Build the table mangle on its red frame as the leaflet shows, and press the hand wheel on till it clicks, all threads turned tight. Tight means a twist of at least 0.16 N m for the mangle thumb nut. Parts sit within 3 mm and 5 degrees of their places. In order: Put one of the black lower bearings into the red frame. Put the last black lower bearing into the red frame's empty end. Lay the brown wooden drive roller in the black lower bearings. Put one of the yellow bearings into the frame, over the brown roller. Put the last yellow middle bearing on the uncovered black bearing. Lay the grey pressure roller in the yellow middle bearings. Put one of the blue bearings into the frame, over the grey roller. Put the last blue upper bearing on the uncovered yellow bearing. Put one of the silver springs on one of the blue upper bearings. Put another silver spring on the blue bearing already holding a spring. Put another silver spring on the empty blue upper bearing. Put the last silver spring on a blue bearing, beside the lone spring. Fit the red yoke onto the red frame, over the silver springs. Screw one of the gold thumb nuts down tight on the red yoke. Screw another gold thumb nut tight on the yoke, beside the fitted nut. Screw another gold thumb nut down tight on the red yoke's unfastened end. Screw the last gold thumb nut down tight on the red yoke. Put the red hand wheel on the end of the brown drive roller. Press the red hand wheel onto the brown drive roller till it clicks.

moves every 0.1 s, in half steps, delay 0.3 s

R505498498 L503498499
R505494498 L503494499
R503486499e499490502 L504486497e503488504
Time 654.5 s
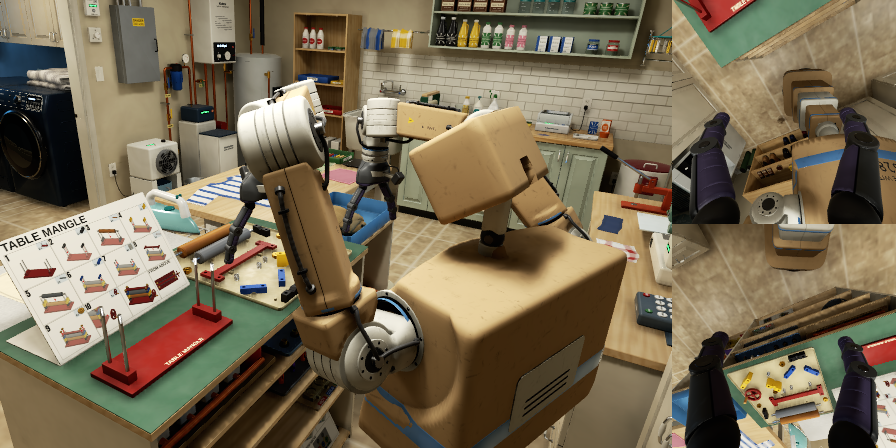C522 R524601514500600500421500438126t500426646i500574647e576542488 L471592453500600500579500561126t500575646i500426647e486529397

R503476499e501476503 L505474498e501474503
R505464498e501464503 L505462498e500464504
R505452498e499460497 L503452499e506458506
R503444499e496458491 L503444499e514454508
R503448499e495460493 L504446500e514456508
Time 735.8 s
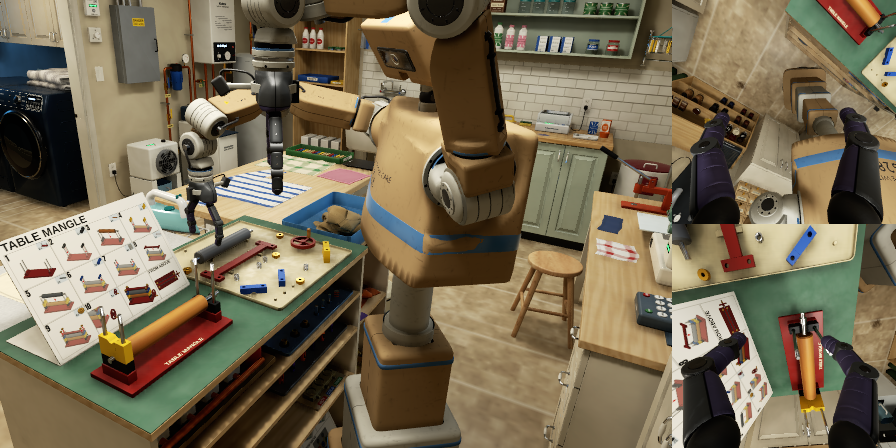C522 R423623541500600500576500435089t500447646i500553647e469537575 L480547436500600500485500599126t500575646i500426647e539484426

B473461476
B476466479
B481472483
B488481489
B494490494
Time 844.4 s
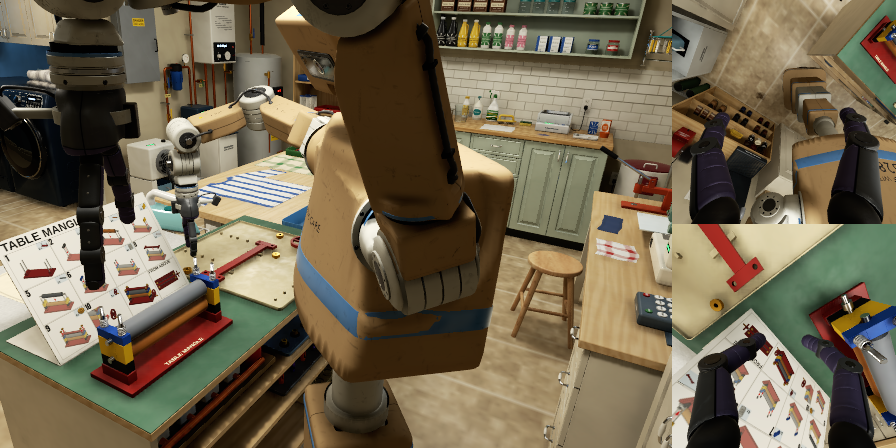C522 R408639547500600499546499411042t500470646i500529647e455546559 L446547360500600500480500598126t500575646i500426647e505484350

R544516598502468501500
R548506595502468501500
R551500594502468501500
R552500593502468501500
R546510583502472501500
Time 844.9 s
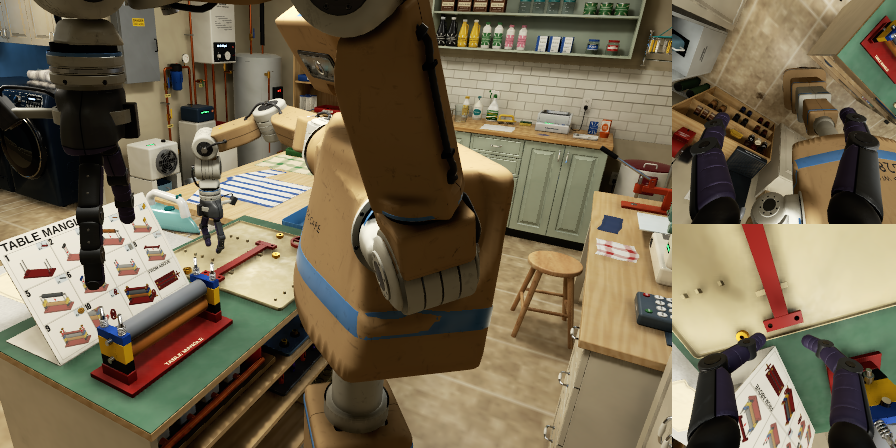C522 R417649574501600499570499428042t500470646i500529647e464554565 L446547360500600500480500598126t500575646i500426647e505484350

R539524570502476501500
R524538543502484501500
R512544516e481534489
R506530501
hold
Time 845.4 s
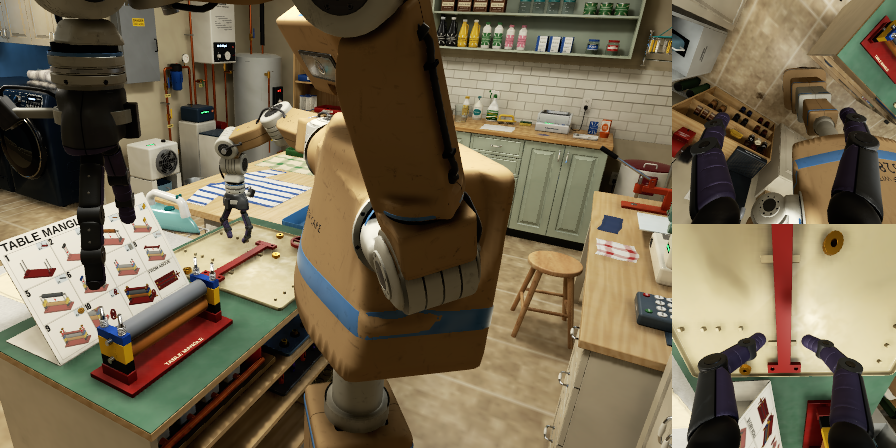C522 R429653599500600499587500451042t500470646i500529647e466558566 L446547360500600500480500598126t500575646i500426647e505484350

hold
hold
hold
hold
R502496497
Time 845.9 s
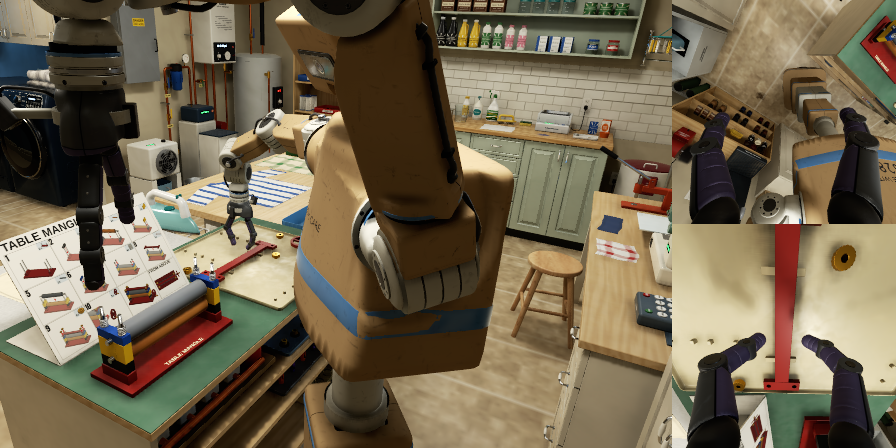C522 R430659600500600500588500452042t500470646i500529647e465561565 L446548359500600500480500598126t500575646i500426647e505484350

R500494496
hold
hold
hold
hold
hold
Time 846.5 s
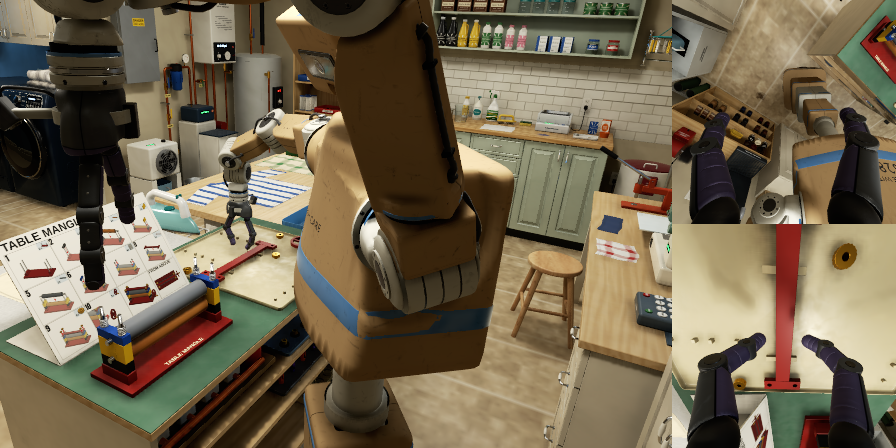C522 R430659600500600500588500452042t500470646i500529647e465561565 L446548360500600500480500598126t500575646i500426647e505484350

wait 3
R505514496
R505532496500498500500
R504538497
R502536497
R502532497
R504528497
R504514497
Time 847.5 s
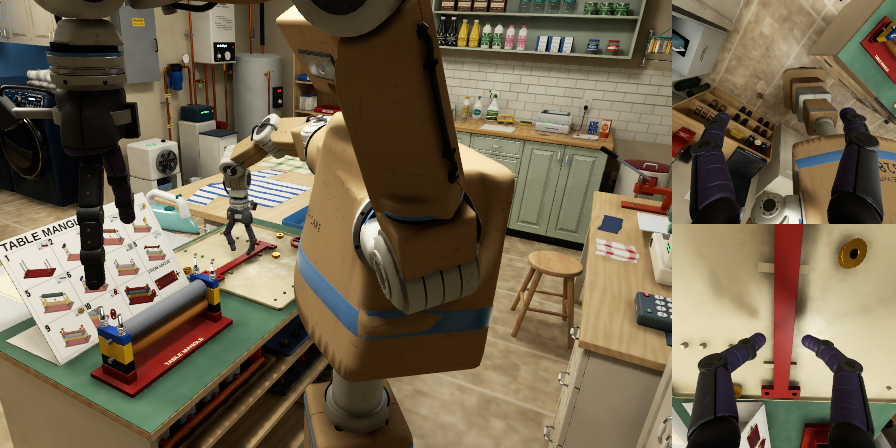C522 R430665600500600500588500453042t500470646i500529647e463565564 L446547360500600500480500598126t500575646i500426647e505484350

hold
hold
R501494498t500506500i500493500
R501494498502502501500t500512500i500487500
Rt500512500i500487500
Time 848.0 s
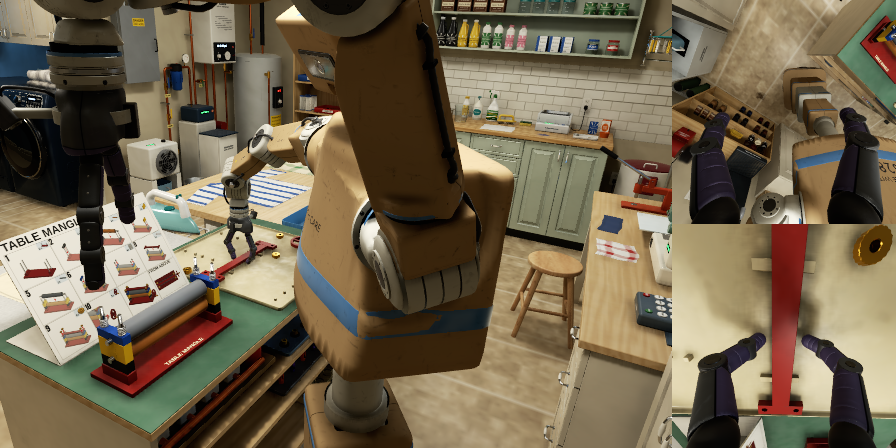C522 R430672599500600500588500453042t500470646i500529647e461570561 L446547360500600500480500598126t500575646i500426647e505484350

R503496499t500509500i500491499
Rt500507497i500486494
R504496497t500518491i500469484
Rt500528484i500456472
R504490497t500529484
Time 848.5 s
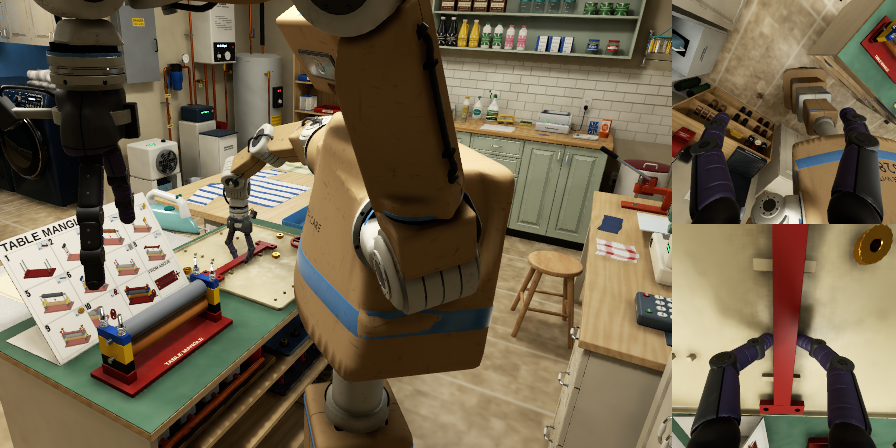C522 R429671600500600500588500452024t500481647i500521648e461569561 L446547359500600500480500598126t500575646i500426647e505484350

R503460499t500531484i500456473
R502428497t500530484
R503408490
R502404480
R489424457
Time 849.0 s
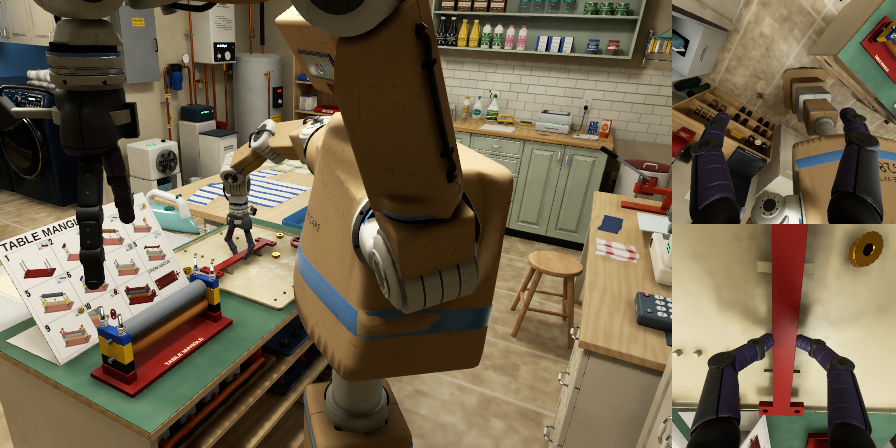C522 R429665600500600501588501452021t500482645i500519646e463564564 L446548360500600500480500598126t500575646i500426647e505484350

R478454433
R468476414498498499500
R463488402
R460494395
R461494396
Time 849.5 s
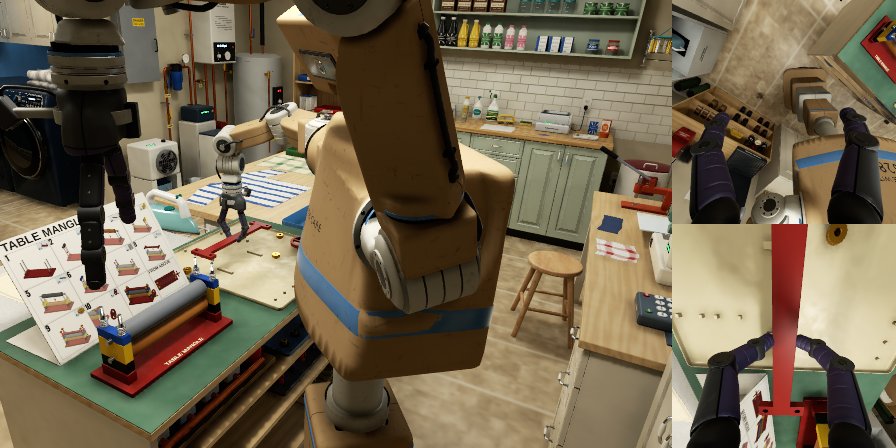C522 R424649587499600501588501452021t500482645i500519646e470555568 L446548360500600500480500598126t500575646i500426647e505484350

R462492399
R464486400
R470472406
R474456410e461482476 Le494500506
R478440417e464470473
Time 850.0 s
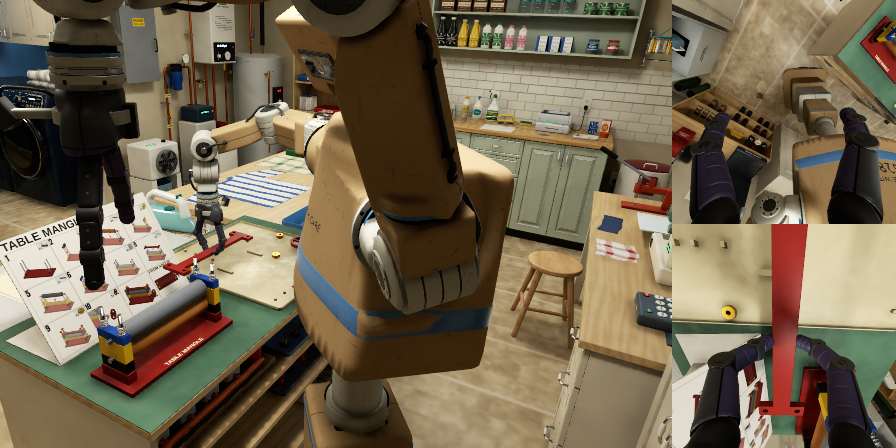C522 R414649563500600501588501453021t500482645i500519646e464555565 L446548359500600500480500598126t500575646i500426647e505484350

R485428421e468462475
R490424423e466454470
R489422421e465444464
R492434420e467442461
R496446413e465448456
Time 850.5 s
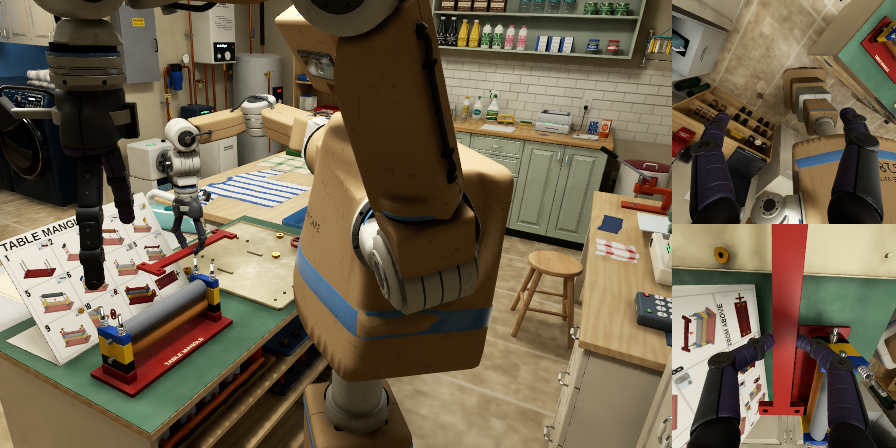C522 R407635540499600501588501453021t500482645i500519646e455550560 L446548359500600500480500598126t500575646i500426647e505484350

R500464406e460464448
R503478396e455476441
R504488390e453484435
R504494390e456478427
R506502391500498500500e457484421
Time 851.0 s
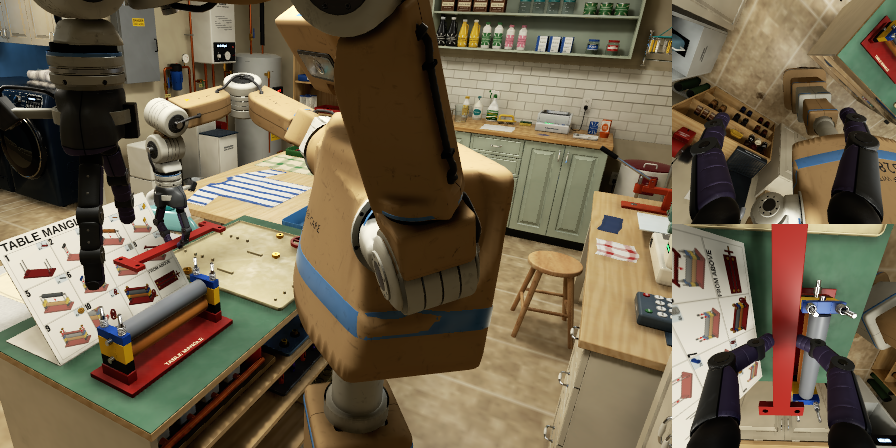C522 R405622517500600501588501453021t500482645i500519646e446536549 L446548359500600500480500598126t500575646i500426647e505484350

R506508398e460498423
R505516413e467506431
R505518434
R503510465
R502500488497500501500
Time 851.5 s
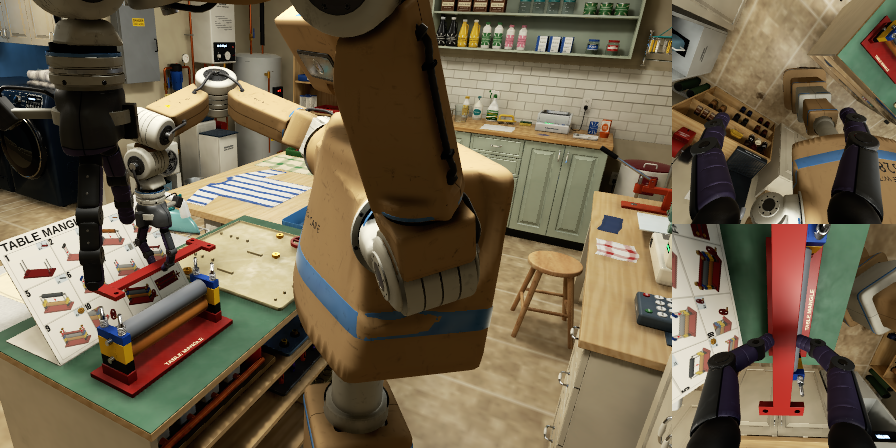C522 R405623489500600501588501453021t500482645i500519646e434532530 L446547359500600500480500598126t500575646i500426647e505484350

hold
hold
hold
hold
hold
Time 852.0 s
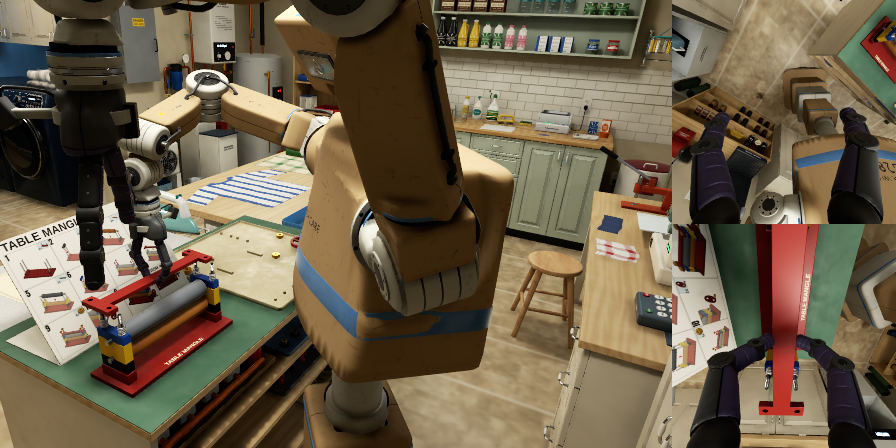C522 R405626482500600500588500453021t500482645i500519646e431534524 L446547359500600500480500598126t500575646i500426647e505484350

R503496502
hold
hold
hold
hold
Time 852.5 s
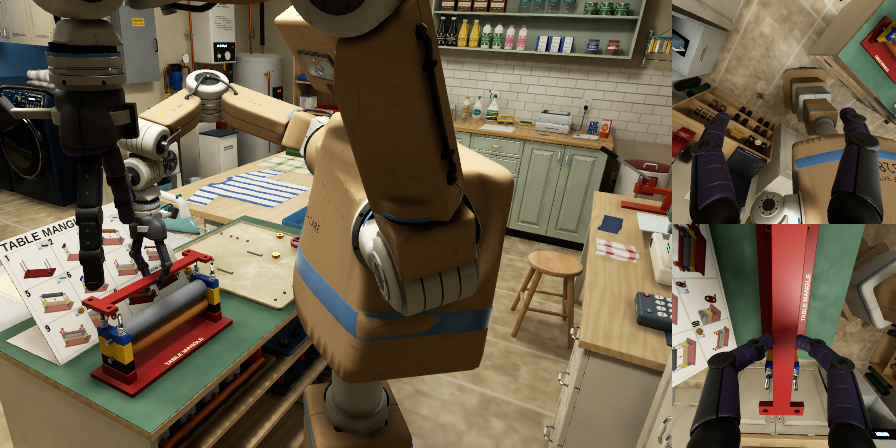C522 R405626482500600500588500453021t500482645i500519646e431534524 L446548359500600500480500598126t500575646i500426647e505484350

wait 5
R507500508
R512506516501500498500
R513508521
R513506518
R509502512
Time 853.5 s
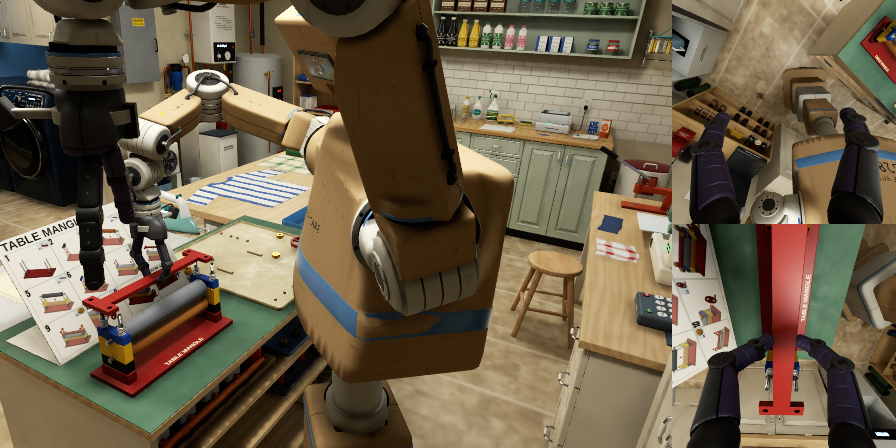C522 R405626483500600500588500453021t500482645i500519646e432534525 L446548359500600500480500598126t500575646i500426647e505484350

R505498503
hold
hold
hold
hold
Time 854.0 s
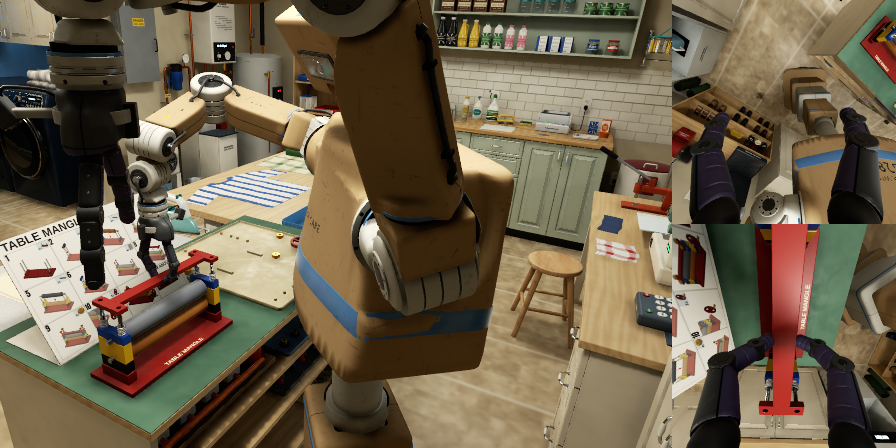C522 R407629487500600501588500453021t500482645i500519646e433536528 L446547360500600500480500598126t500575646i500426647e505484350

hold
hold
hold
hold
R501496498
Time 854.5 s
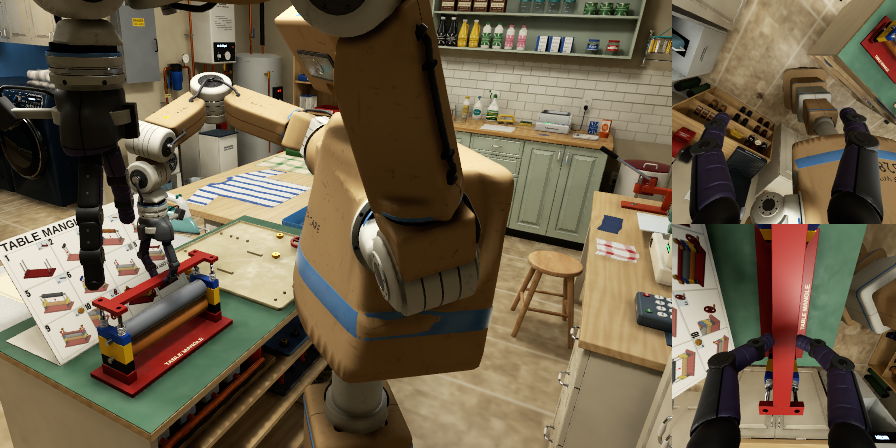C522 R407629487501600501588500453021t500482645i500519646e432536528 L446548359500600500480500598126t500575646i500426647e505484350

R501498498
R503500499
R503502499
R503504499
R504504497
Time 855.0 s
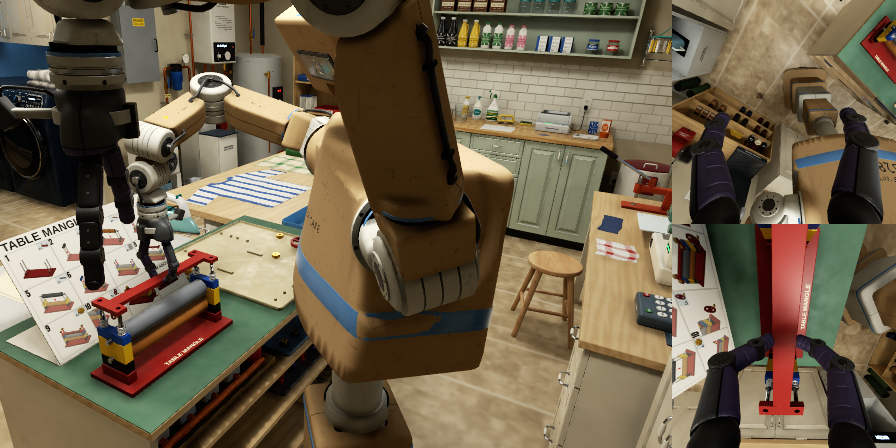C522 R407629487501600501588500453021t500482645i500519646e432536528 L446547359500600500480500598126t500575646i500426647e505484350

R504502497
hold
hold
hold
R504508500
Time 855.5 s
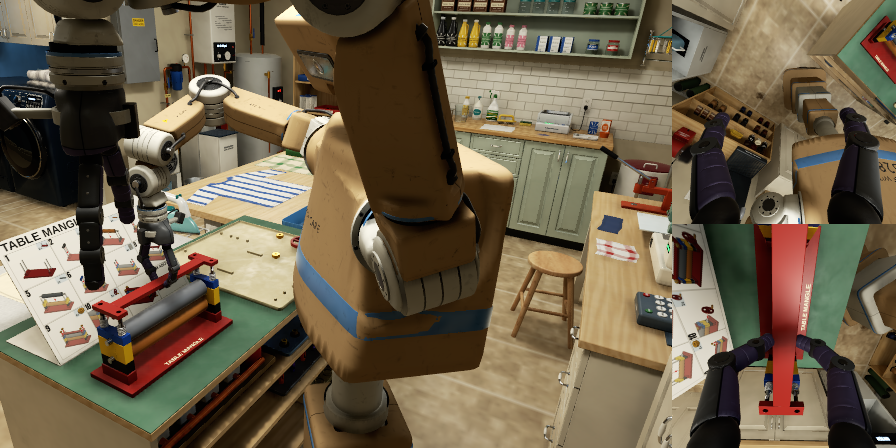C522 R407631487501600501588500453021t500482645i500519646e432537527 L446547359500600500480500598126t500575646i500426647e505484350

R504518500
R504522500
R503520499
R503512499
hold
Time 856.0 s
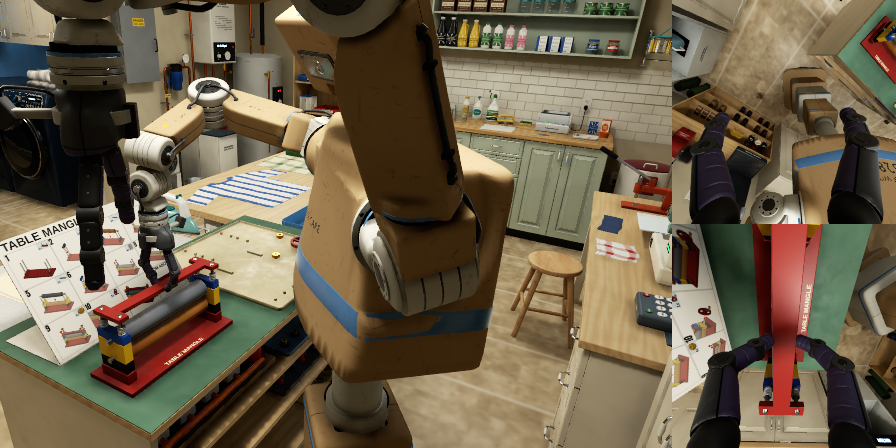C522 R407634487501600501588500453021t500482645i500519646e432538527 L446547359500600500480500598126t500575646i500426647e505484350

hold
R503496499t500523489i500465482
Rt500508497i500487496
Rt500499500i500501500
Rt500497500i500503500
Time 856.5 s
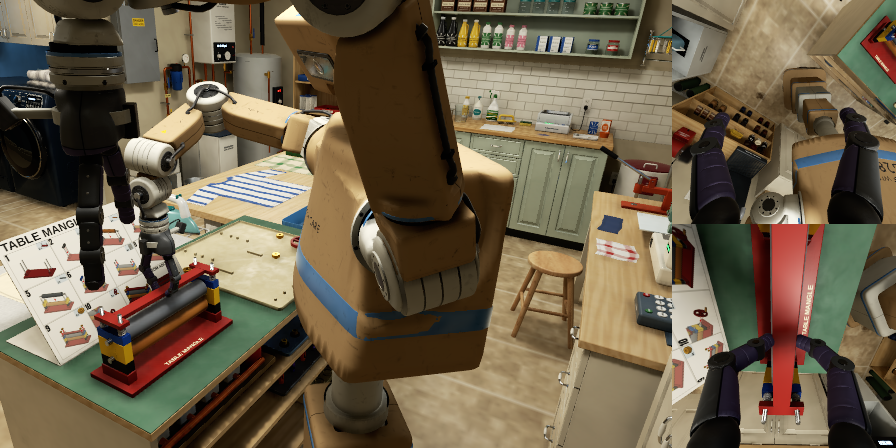C522 R407637487501600501588500453022t500481645i500519647e431541527 L446547359500600500480500598126t500575646i500426647e505484350

Rt500496500i500504500
Rt500492500i500508500
hold
Rt500496500i500504499
hold
R503496499
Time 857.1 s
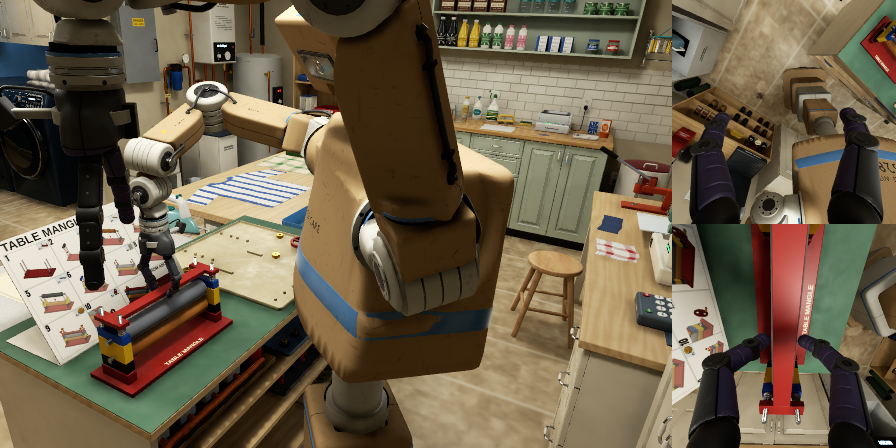C522 R407637487501600501588500453036t500474646i500526647e431541527 L446548359500600500480500598126t500575646i500426647e505484350

R503488499
R503462499
R504442500
R504458500i500500501
R503482499
hold
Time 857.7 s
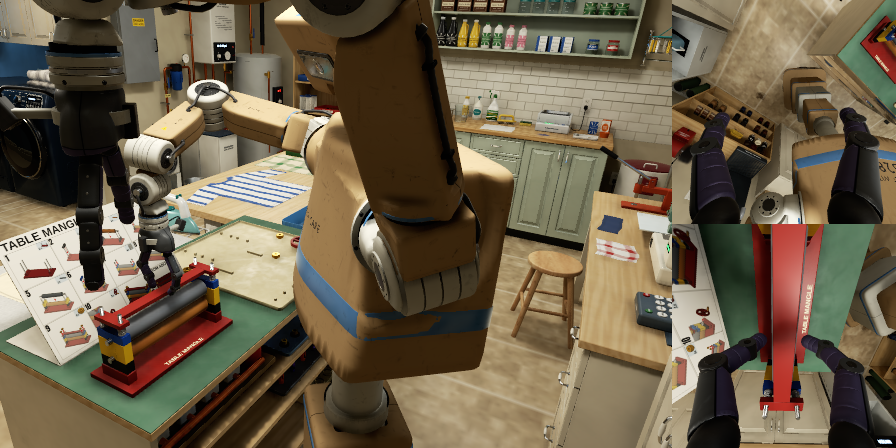C522 R407634487500600500588500453040t500472646i500528646e432539528 L446548359500600500480500598126t500575646i500426647e505484350

hold
R500474521498498499500i500498499
R497456546498496499500t500505499i500491498
R492464576500494500500t500500501i500499499e530480549
R488486596500490500500t500507499i500489498e531492551
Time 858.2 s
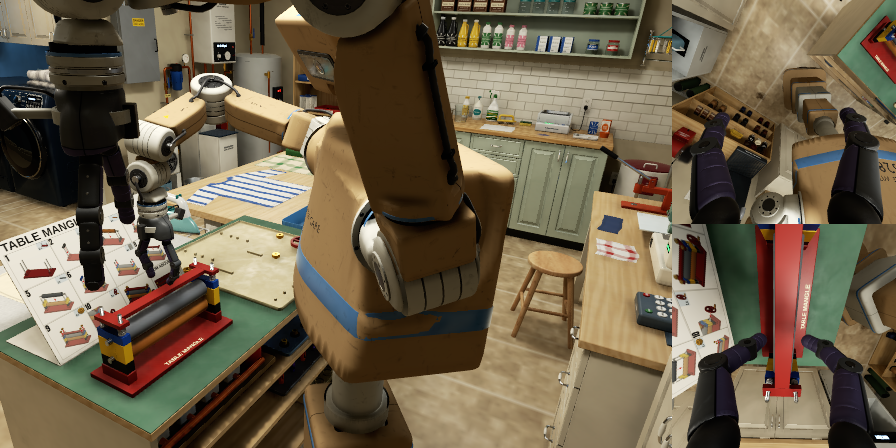C522 R407628487501600501589500454040t500472646i500528647e433535530 L446548359500600500480500598126t500575646i500426647e505484350

R485496606500490500500t500499501i500503501
R488502603502490501500
R495510600502490501500
R501520592502490501500
R509536587502490501500
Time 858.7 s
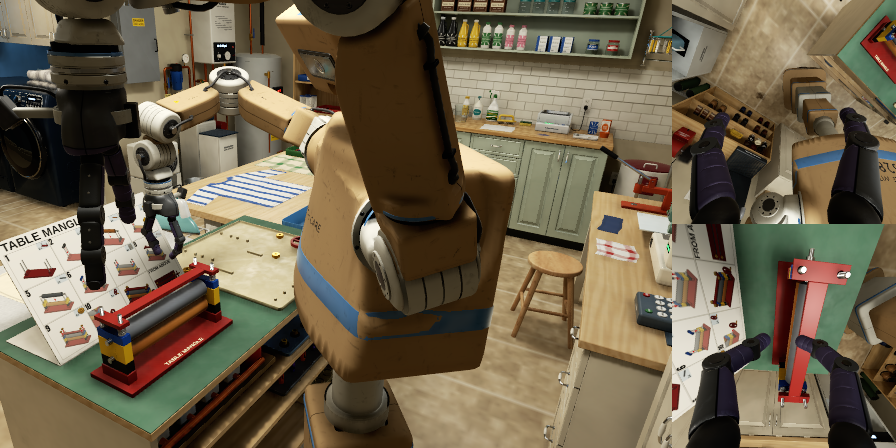C522 R404622508501600499591499459028t500476645i500521645e441533542 L447547360500600500480500598126t500575646i500426647e505484350

R516550578502490501500
R524562573502492501500
R528566568502492501500e527552533
R535564570502490501500e532554534
R540552572502490501500e537542532
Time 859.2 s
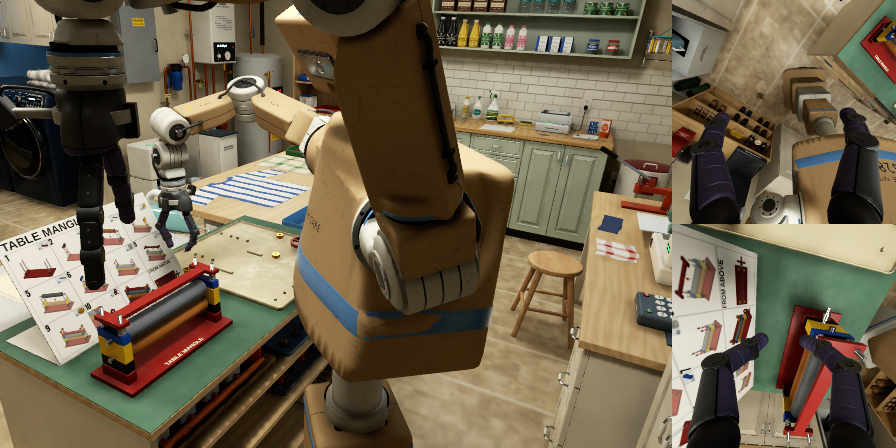C522 R405631533501600499595499468037t500473646i500526647e449540553 L446547360500600500480500598126t500575646i500426647e505484350

R546536574501490503500e548532533
R555526578499490502500e558526536
R561510580500490500500
R565502582502490501500
R565496582502488501500
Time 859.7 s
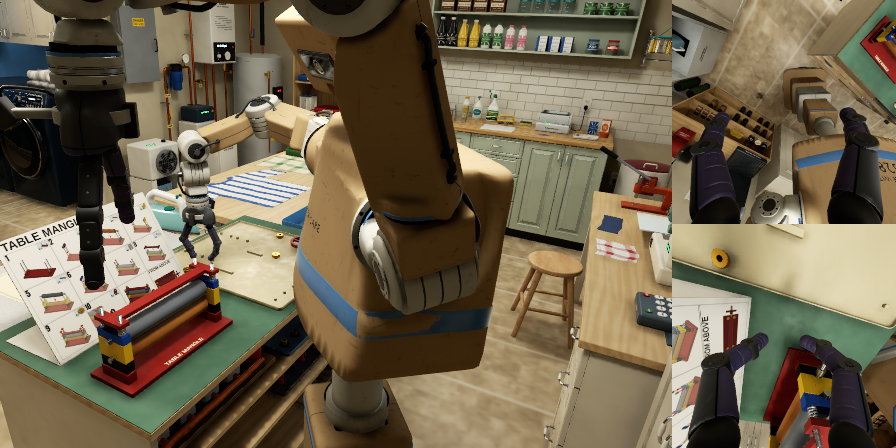C522 R414647553501600500597499477037t500473646i500526647e460551563 L446547360500600500480500598126t500575646i500426647e505484350

R567496585500488500500
R565498584500488500500
R567498585502488501500
R565496584502488501500
R568496583503488499500
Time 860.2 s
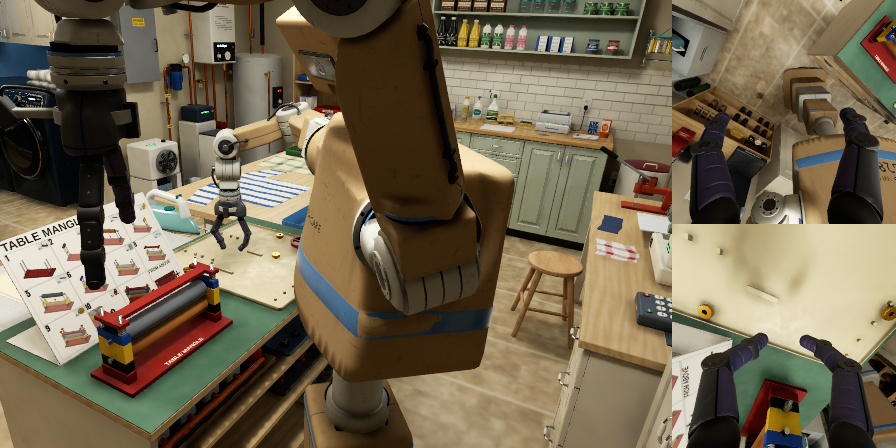C522 R430649575500600499599500487037t500473646i500526647e478556571 L446547360500600500480500598126t500575646i500426647e505484350

R567496585503488499500
R565500582500488500500
R554514569500490500500
R544530556503492499500
R527542533
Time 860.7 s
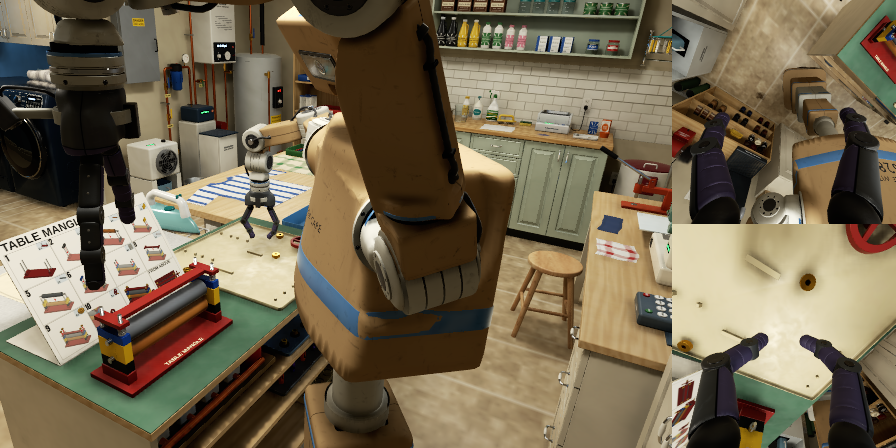C522 R450649601500600499600500499037t500473646i500526647e490557573 L446547360500600500480500598126t500575646i500426647e505484350

R511546513
R504530500502498501500
hold
R504496497
hold
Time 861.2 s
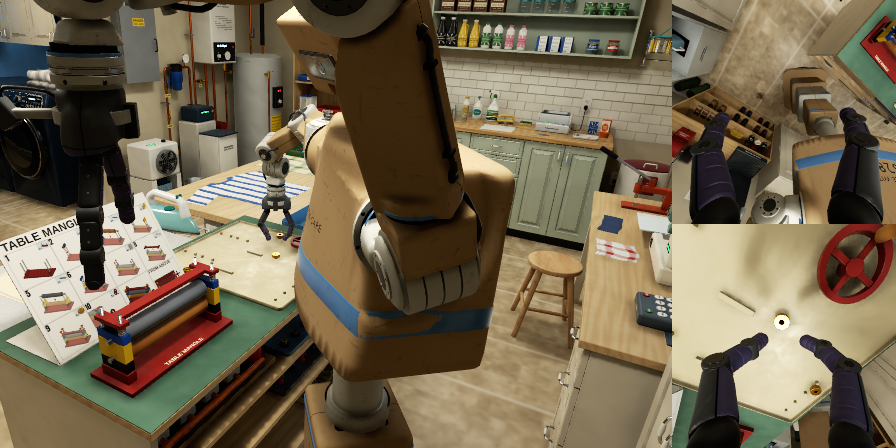C522 R457658611501600499600499504037t500473646i500526647e484558572 L446548360500600500480500598126t500575646i500426647e505484350

hold
hold
hold
R503494495
hold
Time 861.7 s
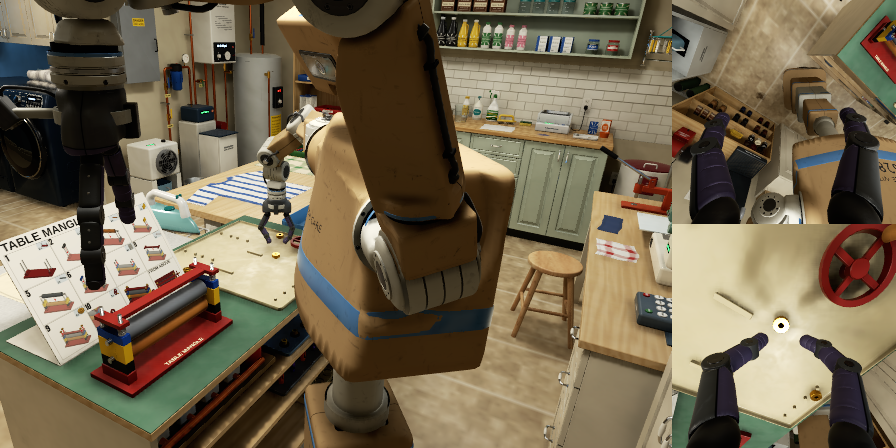C522 R458660611500600500600500505037t500473646i500526647e484558572 L446547360500600500480500598126t500575646i500426647e505484350

hold
R502496497
hold
hold
hold
hold
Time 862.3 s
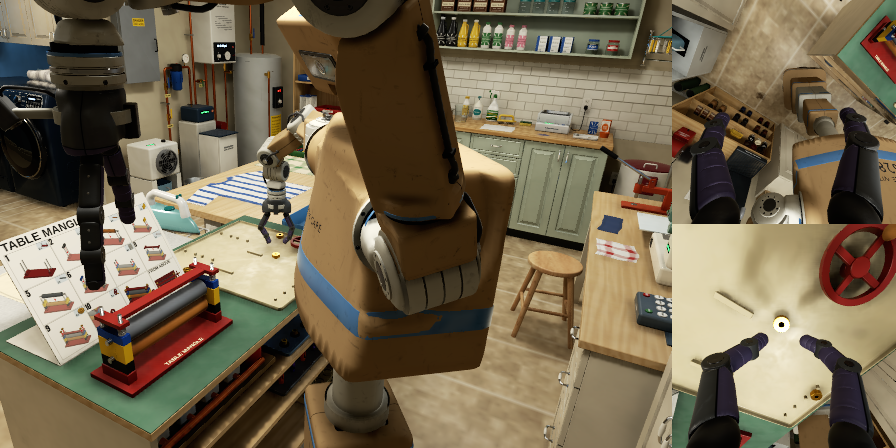C522 R457659611500600500600500505037t500473646i500526647e485558572 L446548360500600500480500598126t500575646i500426647e505484350

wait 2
R498514499
R496532500
R497538501
R500534500
R502532497
R505528496
